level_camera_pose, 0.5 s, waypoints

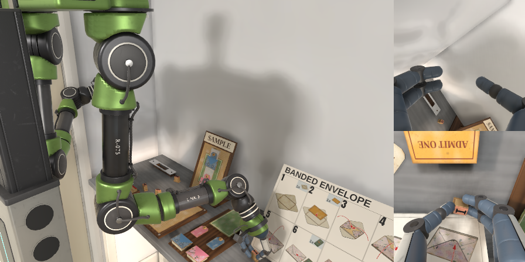R 184 701 752, 10 99 6, -72 3 69, 14, tips 0 -16 145, 12 14 145, -12 18 147. L -339 349 1357, 53 35 77, 69 -70 -16, 48, tips 0 33 129, 12 -32 131, -12 -32 131. Base. Camera 727, 0 36 93, 100 0 0
R546675438510599506428503569014t500500500i500500500m500500500 L415587589553535577569430484048t500500500i500500500m500500500 B500500500

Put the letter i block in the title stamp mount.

R513662466515597518405509530000t500503499m500495499 L415587589554535577569430484048i500501500m500501500
